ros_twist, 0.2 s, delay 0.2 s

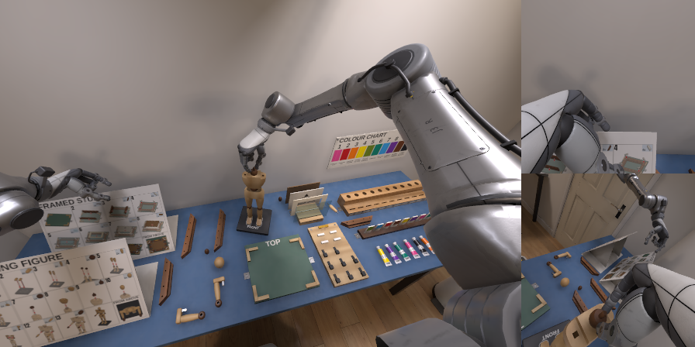R 670 -111 342, -1 -1 -100, -25 97 -1, 5, tips 16 35 133, 19 65 135, 7 47 73, -11 43 65. L 671 377 341, 15 -56 -81, -96 -28 2, 34, tips 13 -16 134, 17 -86 136, 7 -47 80, -11 -43 71. Base. Head -13 42. Camera 138 -16 805, 72 -17 -67, -23 -97 0

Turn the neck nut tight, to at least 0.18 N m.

right_twist: {linear: {x: 0.003, y: 0.003, z: 0.001}, angular: {x: -0.01, y: -0.03, z: -0.72}}
right_gripper: {position: 0.000}
right_thumb: {thumb_x: 0.000, thumb_y: -0.019, thumb_z: 0.011}
right_index: {index_x: -0.003, index_y: 0.019, index_z: 0.011}
right_middle: {middle_x: 0.000, middle_y: 0.005, middle_z: -0.014}
right_ring: {ring_x: 0.000, ring_y: 0.004, ring_z: -0.005}
left_twist: {linear: {x: 0.000, y: 0.000, z: 0.000}, angular: {x: 0.00, y: 0.00, z: 0.00}}
left_gripper: {position: 0.035}
left_thumb: {thumb_x: 0.000, thumb_y: 0.000, thumb_z: 0.000}
left_index: {index_x: 0.000, index_y: 0.000, index_z: 0.000}
left_middle: {middle_x: 0.000, middle_y: 0.000, middle_z: 0.000}
left_ring: {ring_x: 0.000, ring_y: 0.000, ring_z: 0.000}
cmd_vel: {linear: {x: 0.000, y: 0.000}, angular: {z: 0.00}}
head: {pan: 0.00, tilt: 0.00}
